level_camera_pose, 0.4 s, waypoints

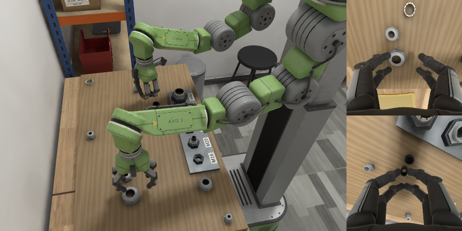R -96 745 831, -1 100 1, 59 1 -81, 11, tips 18 -13 146, 18 14 146, -18 5 143, -18 -7 143. L -103 751 445, 1 100 0, 99 -1 17, 58, tips 18 37 146, 18 -37 147, -18 -37 146, -18 37 147. Base. Camera 832, 1 72 69, 100 -1 0
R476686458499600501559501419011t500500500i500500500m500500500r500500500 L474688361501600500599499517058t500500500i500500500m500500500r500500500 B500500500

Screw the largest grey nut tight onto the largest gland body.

R499686436500600500577500436000t500508497i500488496m500495498r500504498 L471693353500600500593500536059
